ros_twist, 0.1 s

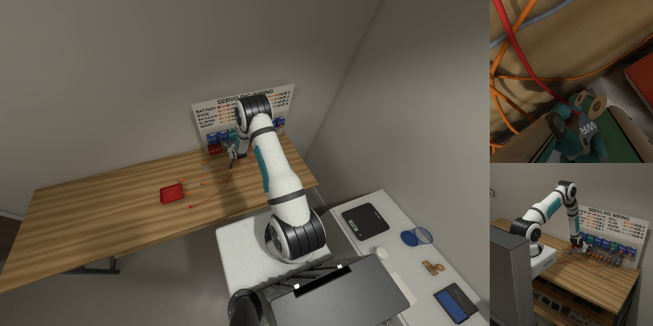R 706 5 51, 65 0 -76, 76 1 65, 36, tips 0 28 100, 8 -2 148, 16 20 108, -16 19 107, -8 -2 148. Camera 10 164 949, 53 -19 -83, -33 -95 0

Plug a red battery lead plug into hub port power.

twist: {linear: {x: 0.010, y: -0.002, z: -0.005}, angular: {x: 0.00, y: 0.00, z: 0.00}}
gripper: {position: 0.036}
thumb: {thumb_x: 0.000, thumb_y: 0.000, thumb_z: 0.000}
index: {index_x: 0.000, index_y: 0.000, index_z: 0.000}
middle: {middle_x: 0.000, middle_y: 0.000, middle_z: 0.000}
ring: {ring_x: 0.000, ring_y: 0.000, ring_z: 0.000}
little: {little_x: 0.000, little_y: 0.000, little_z: 0.000}
